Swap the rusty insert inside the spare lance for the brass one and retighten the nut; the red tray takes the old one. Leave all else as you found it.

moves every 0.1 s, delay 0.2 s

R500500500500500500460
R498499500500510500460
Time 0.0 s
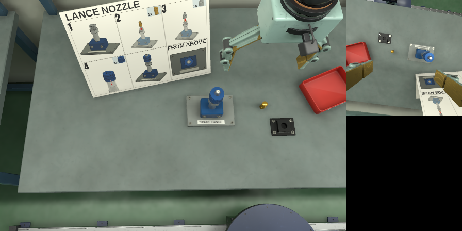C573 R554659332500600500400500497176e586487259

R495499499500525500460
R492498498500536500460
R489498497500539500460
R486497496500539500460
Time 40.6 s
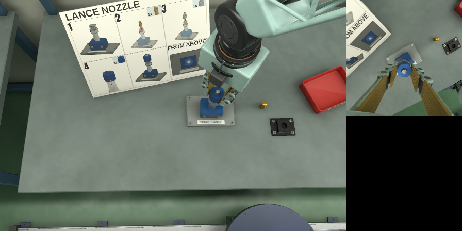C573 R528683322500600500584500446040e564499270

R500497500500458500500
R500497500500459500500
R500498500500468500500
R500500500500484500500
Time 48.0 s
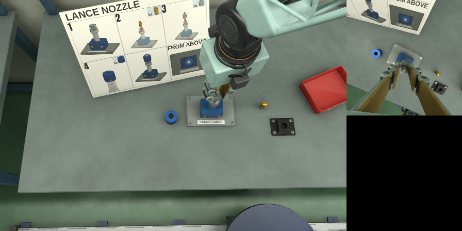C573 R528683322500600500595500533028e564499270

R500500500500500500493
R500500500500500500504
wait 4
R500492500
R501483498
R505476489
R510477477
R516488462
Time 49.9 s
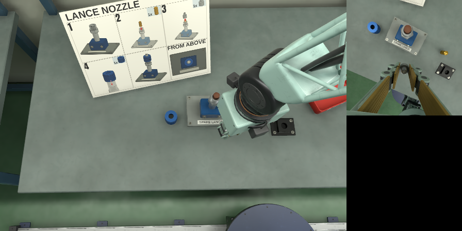C573 R539694297500600500595500533028e562498266

R501534500
R501521500
R501512500
R500505499
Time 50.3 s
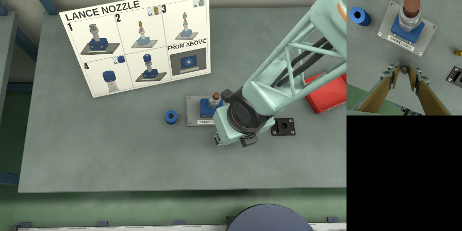C573 R539714296500600499595500533028e551513281

R500501499500500500518
R500501500
hold
hold
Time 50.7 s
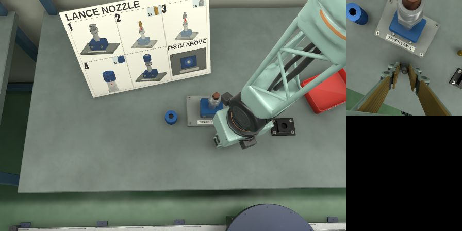C573 R540717296500600500595500533028e549516283

hold
hold
hold
hold
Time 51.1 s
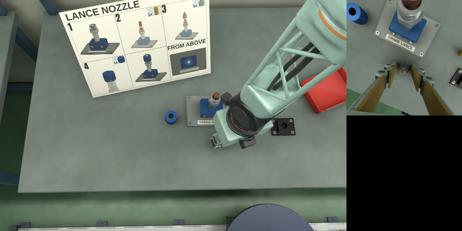C573 R540718296500600500595500533046e549516283

R499488500
R499475500500500500488
R500460499
R500453501
R499448503
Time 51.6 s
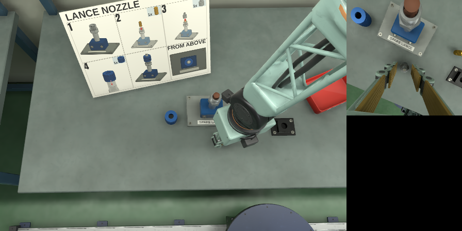C573 R539711296500600500595500533041e551512280

R498447506
R495449512
R492452519
R488459528
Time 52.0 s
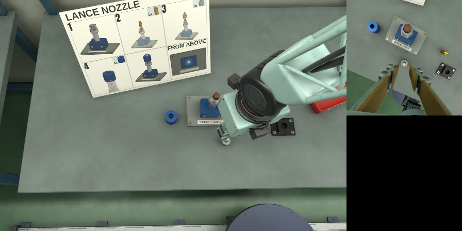C573 R539689298500600501595500533034e563496264

R484469537
R481483544
R480496546
R485509535
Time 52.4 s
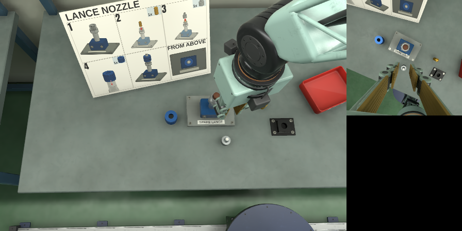C573 R534673310500600500595500533034e571490256

R491516521
R496513508
hold
hold
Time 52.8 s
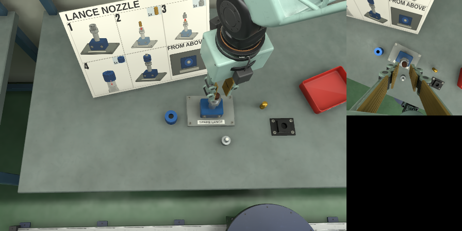C573 R528677322501600498595500533034e567496266

hold
R500509500
R501516500
R501517500
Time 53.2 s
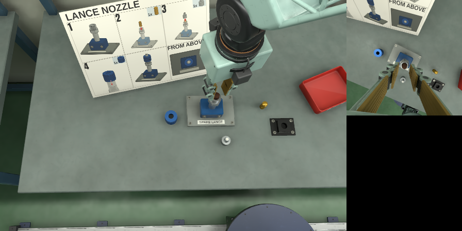C573 R528678323500600500595500533034e566497266

R500511500
R500505500
hold
hold
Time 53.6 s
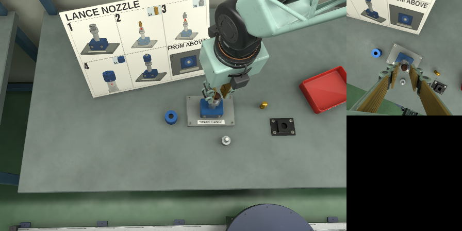C573 R528683322500600500595500533034e564499270

R500500499500500500478
hold
R500500500
hold
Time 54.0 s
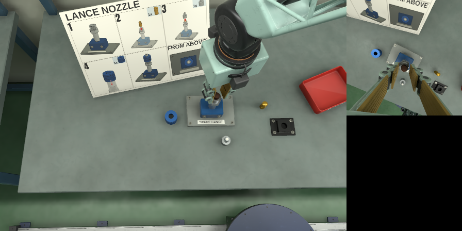C573 R528684322500600500595500533034e564500270

hold
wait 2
R500500500501500500494
hold
R500500500500500500500
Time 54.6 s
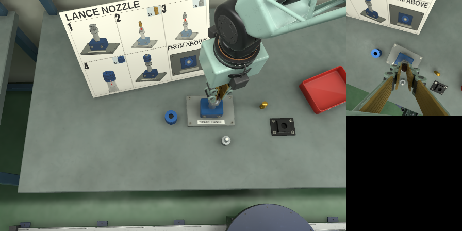C573 R528684323500600500595500533017e564500270

hold
hold
hold
R500492500
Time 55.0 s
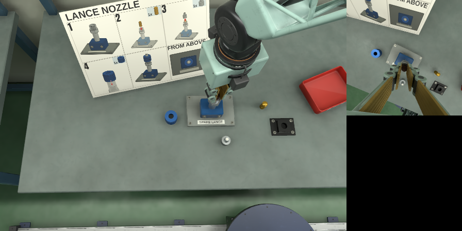C573 R528684322500600500595500533017e564500270

R500484500
R503478500500503500500
R509478501500505500500
R527486504500507500500
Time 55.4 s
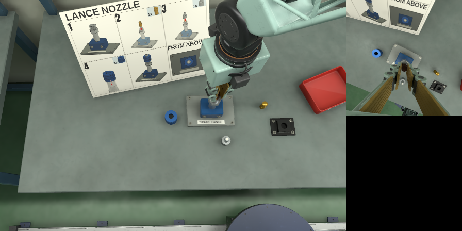C573 R528681322500600500595500533017e565498268

R544496507500509500500
R554506508499510500500
R556509508499509499500
R555511508500509498500
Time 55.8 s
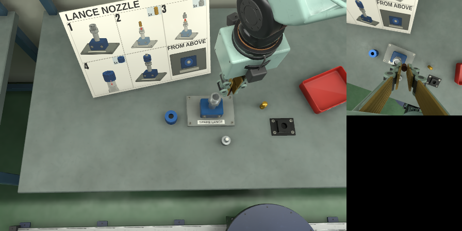C573 R538675324499600501597500523017e573494265

R555512508501509498500
R555512507501509498500
R556512507500509498500
R555512508500509497500
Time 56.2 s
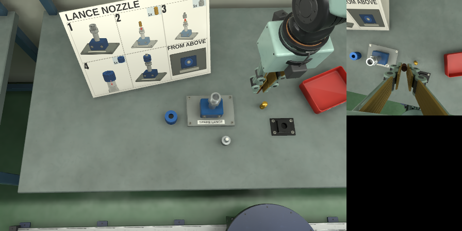C573 R561679327498600500599502510017e585493271

R556512508500509497500
R556512508500509497500
R556511508501509498500
R555512508501509498500
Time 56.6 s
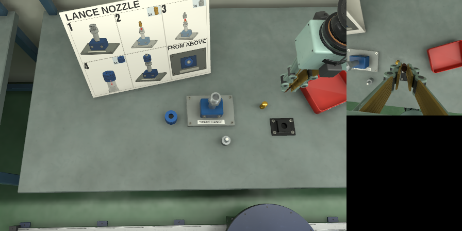C573 R584684330498600499600502497017e598495277

R555512507500509497500
R555514508500509497500
R552515507500509497500
R539518505500510497500
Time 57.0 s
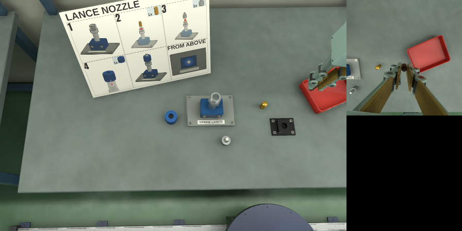C573 R607689334497600500599502484017e612498283

R523520504500509497500
R510514503501505497500
hold
R500499500501500499500
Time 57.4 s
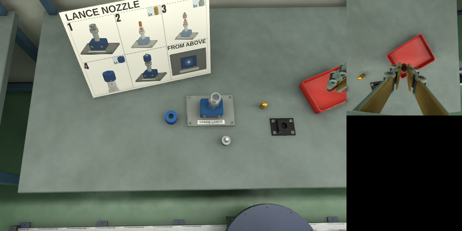C573 R624696336498600499595501470017e623503291

hold
hold
R506505505
R511512509500501500500
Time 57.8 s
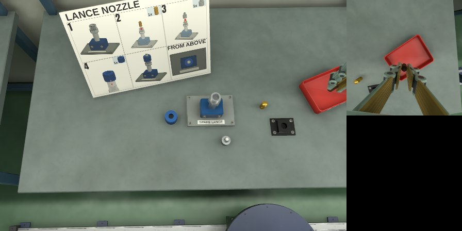C573 R625698336500600500595500469017e622504291

R510523508
R504529504500502500500
R501526501
R500517500
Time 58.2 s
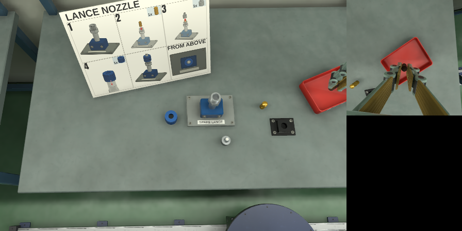C573 R628702339499600499595500468017e625508297

R500510499
R500507500
R500504499
R500501499500500500517
